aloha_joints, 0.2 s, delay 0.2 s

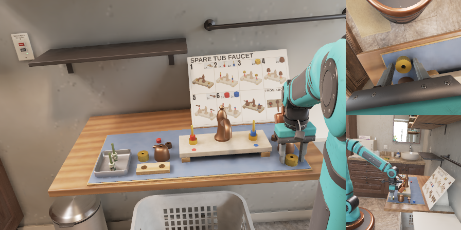R joints 21 -13 131 0 62 -13, 455 -148 789, 0 0 -100, 14 99 0, 50. Camera -289 292 1364, 90 -8 -44, -14 -99 -9
[0.360, -0.222, 2.280, 0.003, 1.082, -0.221, 0.46]

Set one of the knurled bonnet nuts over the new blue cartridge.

[0.361, -0.222, 2.280, 0.003, 1.081, -0.222, 0.09]
